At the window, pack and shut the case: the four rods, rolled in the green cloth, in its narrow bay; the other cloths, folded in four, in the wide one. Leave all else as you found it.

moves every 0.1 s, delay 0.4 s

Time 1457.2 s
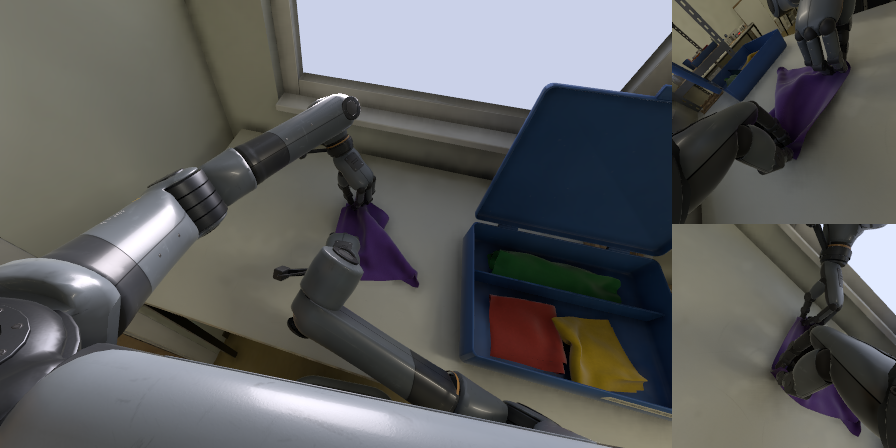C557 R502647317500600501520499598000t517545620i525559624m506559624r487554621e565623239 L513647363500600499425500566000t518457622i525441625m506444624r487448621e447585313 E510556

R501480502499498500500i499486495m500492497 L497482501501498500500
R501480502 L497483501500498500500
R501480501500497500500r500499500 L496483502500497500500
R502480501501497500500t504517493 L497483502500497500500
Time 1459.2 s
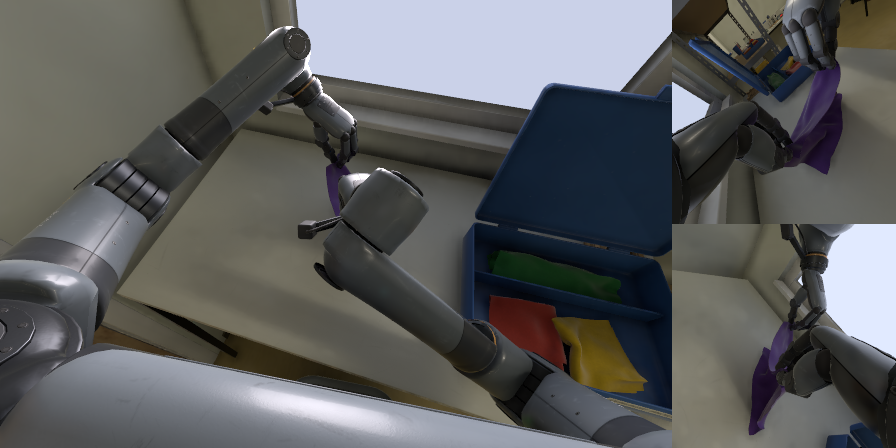C557 R509609323499600508490492599000t516545621i525558624m506557625r487552621e571617255 L502613368506600498408507539000t518457622i525442625m506444624r487449621e427580311 E510556

R506486513503492501500i499486494 L490486505500490497500e486496495
R506487514503493501500 L489487505499490497500
R507488515503493501500r500499500 L489487505499489498500
R507489515502493501500 L490486505500489498500
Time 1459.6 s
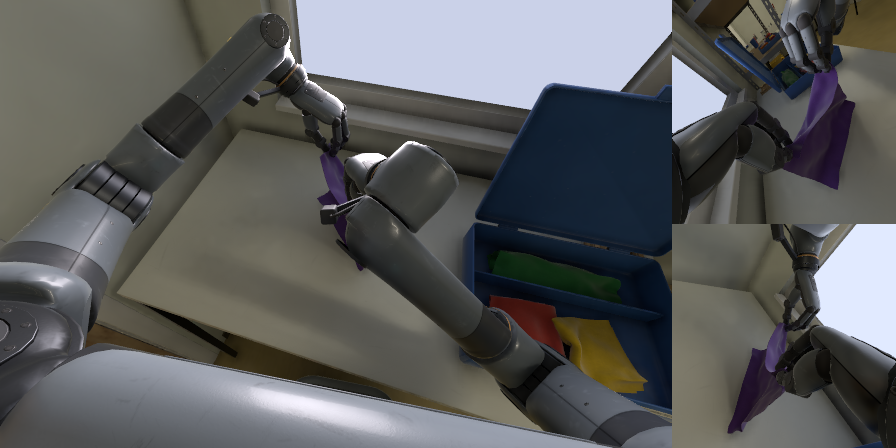C557 R511603328497599512479488597000t516545621i524558625m506557625r487552621e573616257 L498607370510600497404510526000t518457622i525442625m506444624r487449621e422579309 E510556

R507489515502493501500 L489487505500489497500
R506489515503493502500 L489487506500489497500
R506490516503494502500 L489487506500488497500
R506491516503494501500 L490488505500488497500
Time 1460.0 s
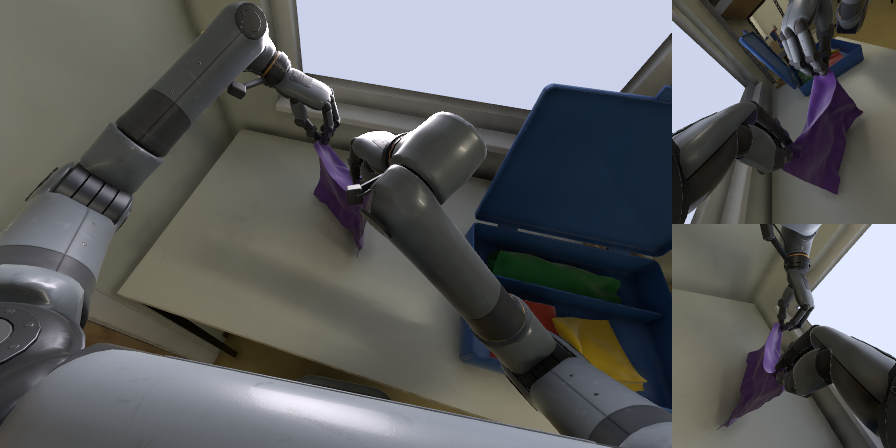C557 R514597334494599516468483593000t516545621i524558624m506557625r487552621e576613261 L493601372514599498401514510000t518457622i524442625m506444624r487449621e416578307 E510556

R506491517503493501500 L490488505501488497500
R506492517502494501500 L491489505501489497500
R506492517502494502500 L491489505501489497500
R506492518503494502500 L492491505501488498500
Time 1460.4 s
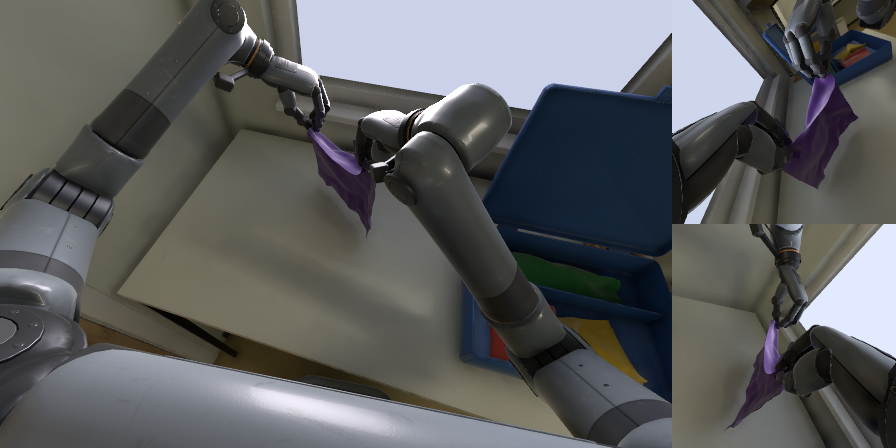C557 R517593341490598518459480589000t516545621i524558624m506557625r487551621e577611264 L489595375518598501402518493000t518457622i524442625m506444624r487449621e411578304 E510556

R506493518503494502500 L493491505501488498500
R506493518503494501500 L493491505501488497500
R505494518502495501500 L493491504501488497500
R505494518502495502500 L494492504501489497500
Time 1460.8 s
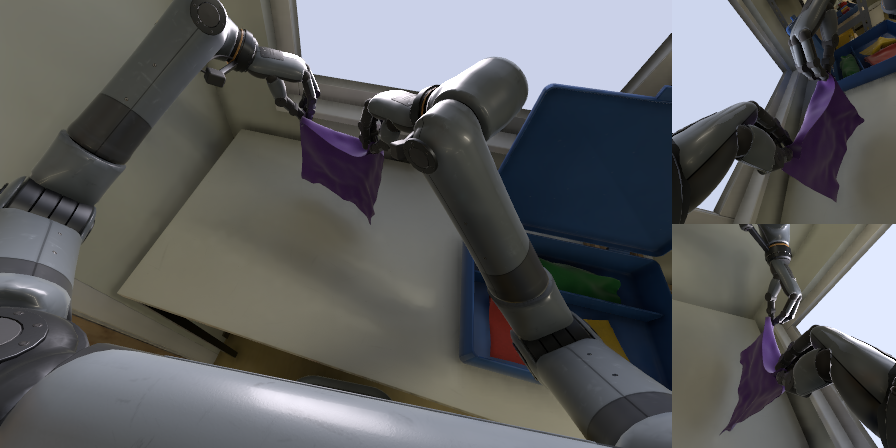C557 R519589349487597520451476584000t516545621i524558624m506557625r487551621e579608267 L485591377522597506405522477000t518457622i524442625m506444624r487449621e406578300 E510556

R505495519502495502500 L494491505502489497500
R505497519503495502500 L495493505502488497500
R506499519502496502500 L496495505502488498500
R506499518502496501500i499486494 L497497505502489498500
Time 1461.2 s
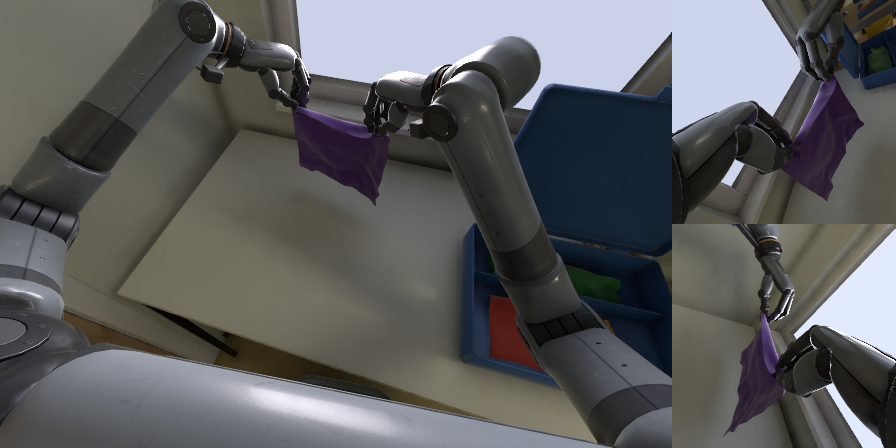C557 R521586357483596522444472578000t516545621i524558624m506557625r487551621e580605271 L482587379524597511412526460000t518457622i524442625m506444624r487449621e402578297 E510556

R505499517501496501500 L499498507502490498500
R504500515501497501500 L500500509501491498500e499500500
R503500512 L501500509501493499500
R502500508501499500500 L501499507501495500500
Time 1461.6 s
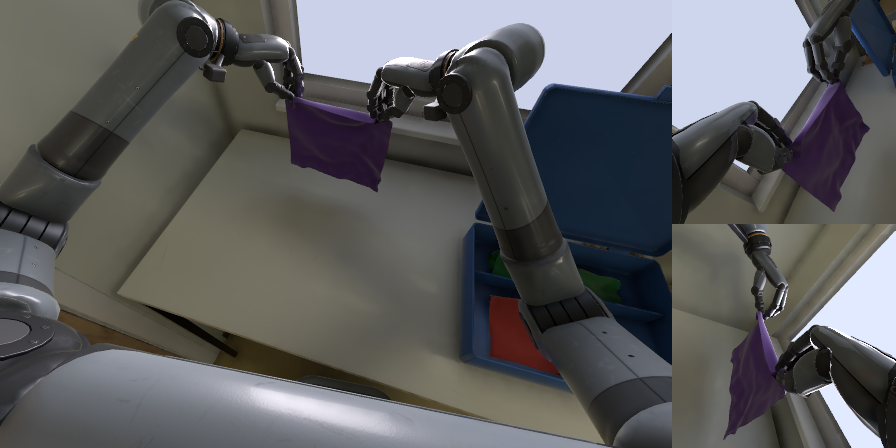C557 R523585365479595523439468573000t516545621i524558624m506557625r487551621e580602275 L480583382525595518422531446000t517457621i524442625m506445624r487449621e400578294 E510556

hold
R501500500
hold
hold
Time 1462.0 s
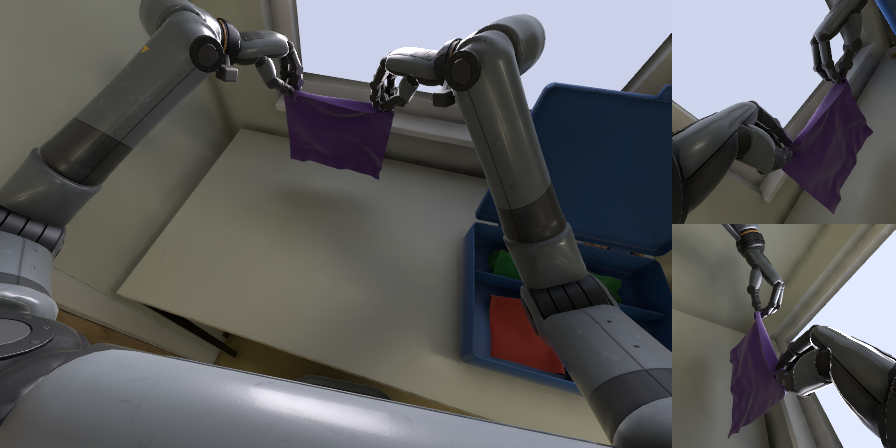C557 R525584372476594524436467570000t516545621i524558624m506557625r487551621e580599278 L480583386525594523430534437000t517457621i524442625m506445624r487449621e399578294 E510556

hold
hold
hold
hold
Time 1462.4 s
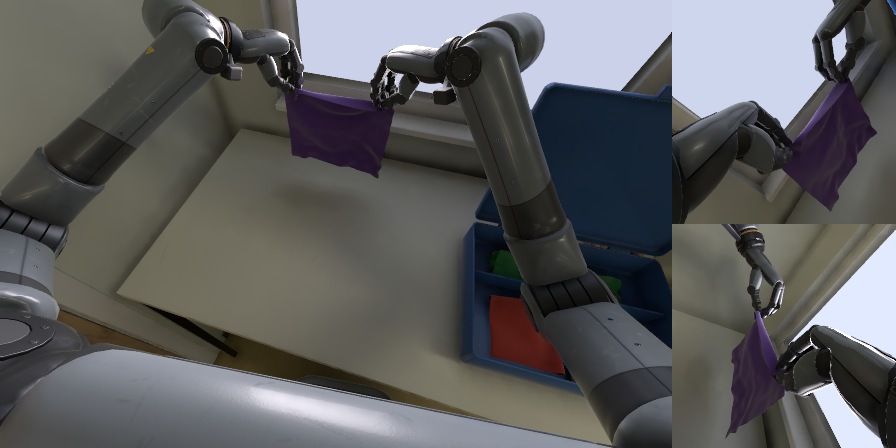C557 R525584373476594524436466569000t516545621i524558624m506557625r487551621e580598279 L480582386525594524431534436000t517457621i524442625m506445624r487449621e400579294 E510556

hold
hold
hold
hold
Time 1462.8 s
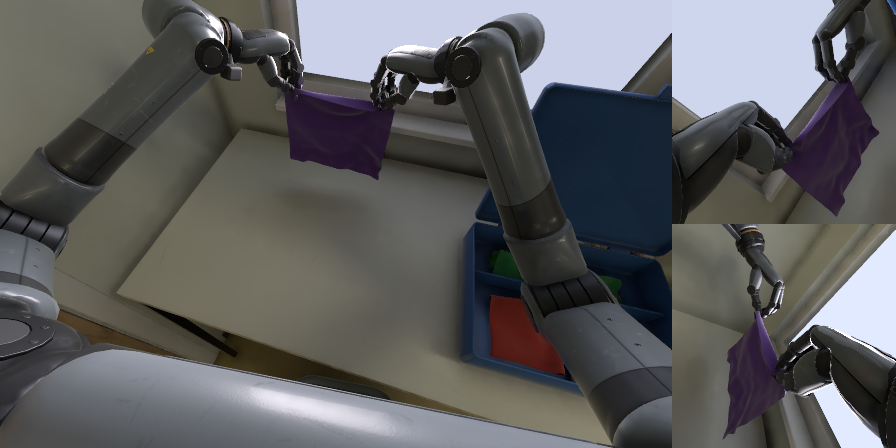C557 R525585373476594524436466569000t516545621i524558624m506557625r487551621e580598278 L480583386525594524431534436000t517457621i524442625m506445624r487449621e400579294 E510556

hold
hold
hold
hold
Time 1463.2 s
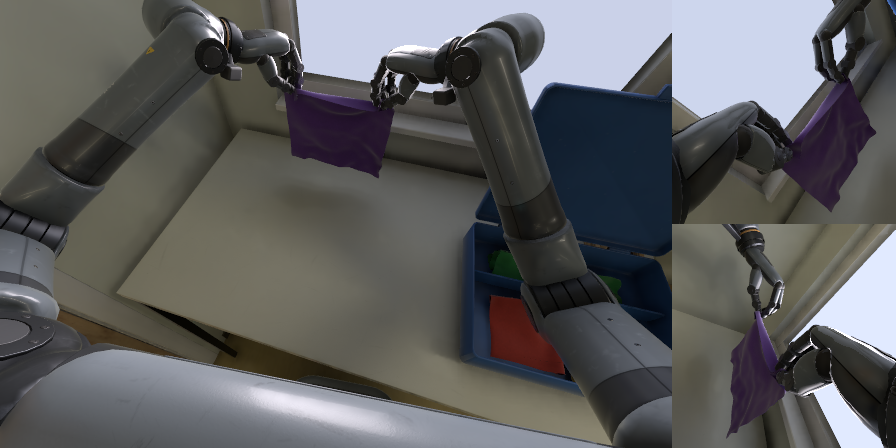C557 R525585373476594524436466569000t516545621i524558624m506557625r487551621e580598278 L480583386525594524431534436000t517457621i524442625m506445624r487449621e400579294 E510556

hold
hold
R501501502 L500501502
R502502504 L501502505
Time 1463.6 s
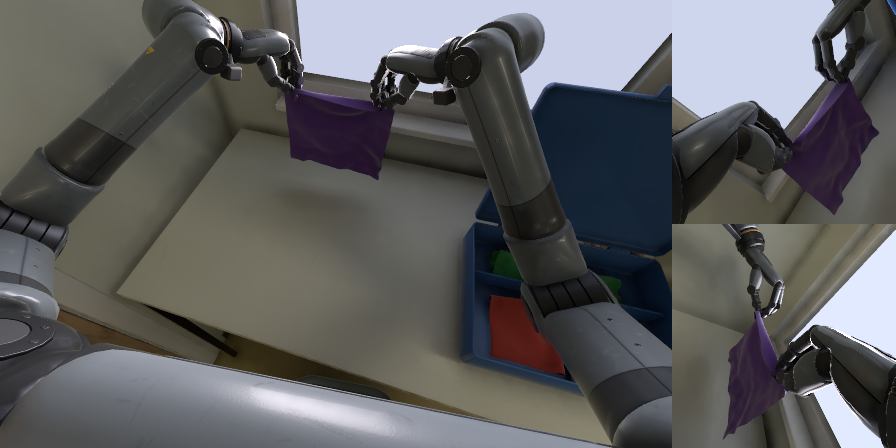C557 R525585373476594524436466569000t516545621i524558624m506557625r487551621e580598278 L480583386525594524431534436000t517457621i524442625m506445624r487449621e400579294 E510556

R503503507 L502504508
R504505510 L502506510
R503508510501500500500 L503509510500500499500
R503511508 L502511509
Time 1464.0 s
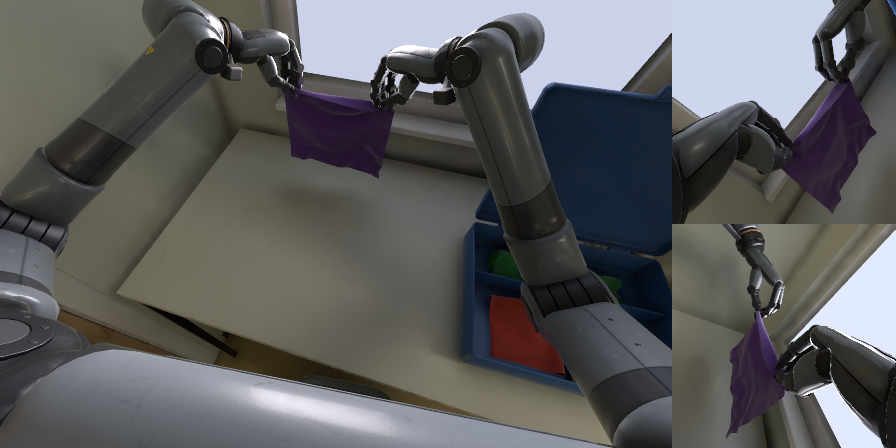C557 R525585373476594524436466569000t516545621i524558624m506557625r487551621e580598279 L480583387525594524431534436000t517457621i524442625m506445624r487449621e400579295 E510556

R502514503 L501514505
R500515499501500500500 L500516501
R499516496 L499516498
R499516495501500501500 L498516496501499499500
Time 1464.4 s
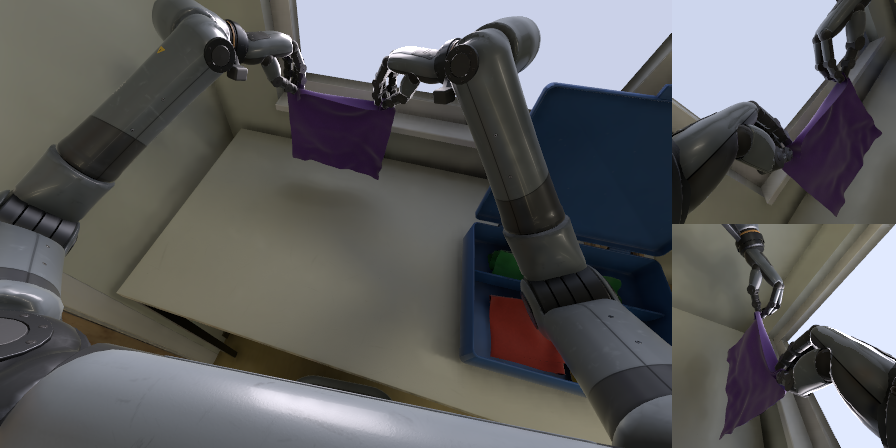C557 R526587377476594524436466569000t516545621i524558624m506557625r487551621e580597279 L481585391525594523432534436000t517457621i524442625m506445624r487449621e402579296 E510556

R499515494 L498516494
R499514492501500501500 L498514493501500499500
R498512490 L497512491
R497510488 L497512489501500499500
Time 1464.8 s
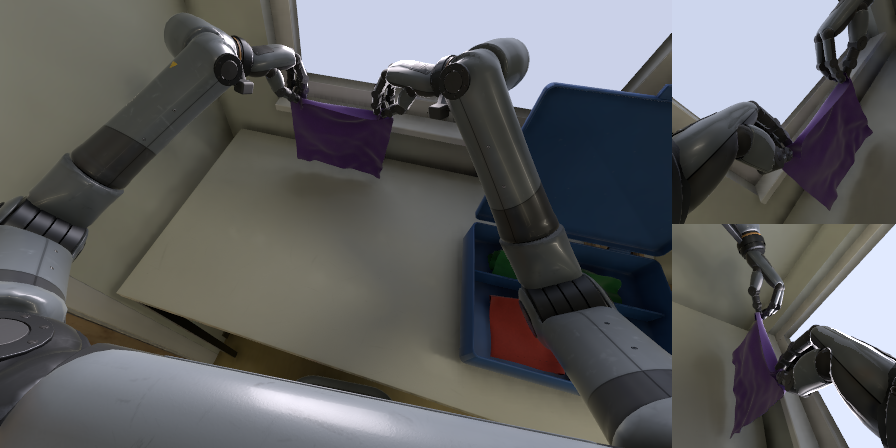C557 R527594377476594525436465568000t516545621i524558624m506557625r487551621e580600277 L481592392526594523432535436000t517457621i524442625m506445624r487449621e403582296 E510556

R496510487501500500500 L497511487
R497511487 L496510487
R497511488 L496510488
R497511488 L496511488
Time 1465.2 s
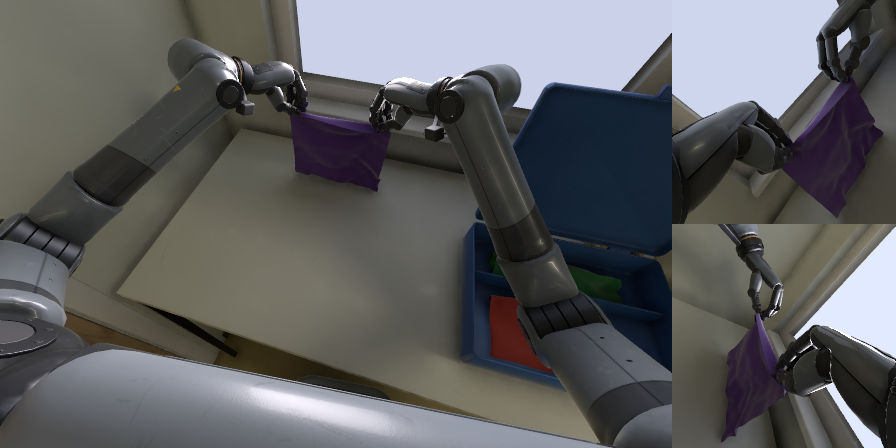C557 R526600374475593526436463568000t516545621i524558624m506557625r487551621e580604272 L480598389527593525433536436000t517457621i524442625m506445624r487449621e401585291 E510556

R497511488 L496511488
R497511488500501501500 L496511488501500499500
R497510488 L496511488
R497511488 L497511487
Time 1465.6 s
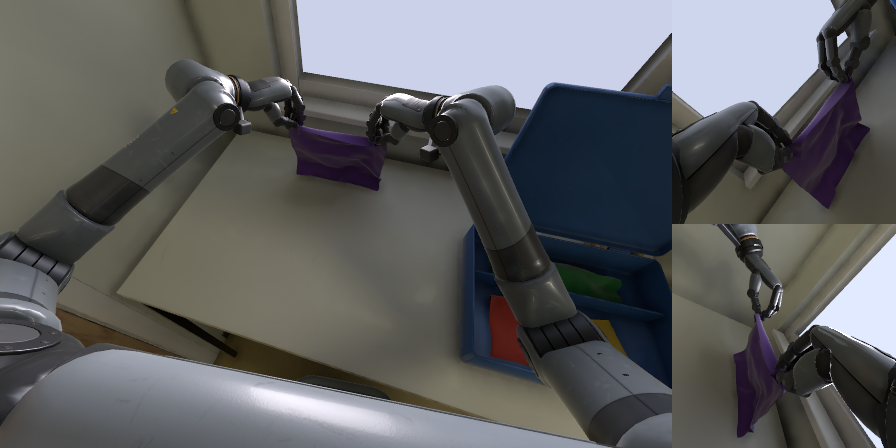C557 R524604369474593527436463567000t516545621i524558624m506557625r487551621e580609266 L479603384528593526433538436000t517457621i524442625m506445624r487449621e398588286 E510556

R496511488 L497510488
R497510488500501500500e495507486 L496510488
R497510488 L496511487
R496511487 L496510487
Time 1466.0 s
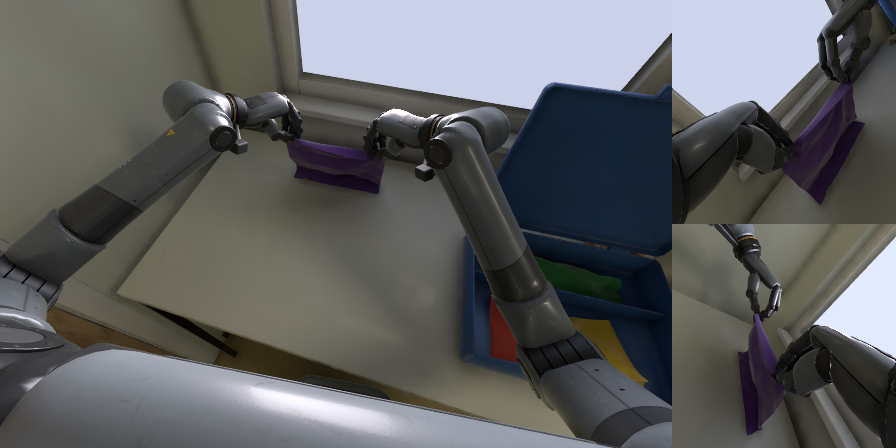C557 R523609364474592528437462568000t516545621i524558624m506557625r487551621e580612261 L477608378528592526433539436000t517457621i524442625m506445624r487449621e396590280 E510556

R496511487 L496510487
R497510488500501500500 L497510488
R497510488 L497511488
R497510487501501500500 L496511487
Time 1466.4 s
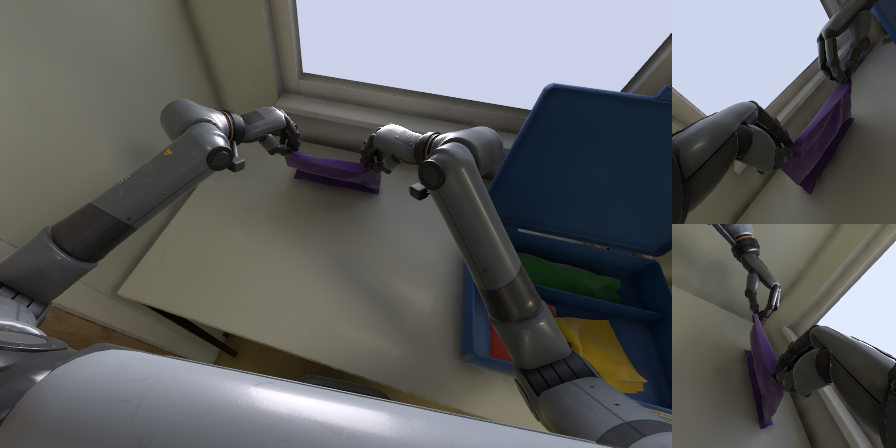C557 R521614358474592528438462568000t516545621i524558624m506557625r487551621e578616254 L476613373528592526433539436000t517457621i524442625m506445624r487449621e394591274 E510556

R497511487 L496511487
R497511487500501500500 L496510487501500499500
R497511488500501500500 L496510488
R496510488 L496511488
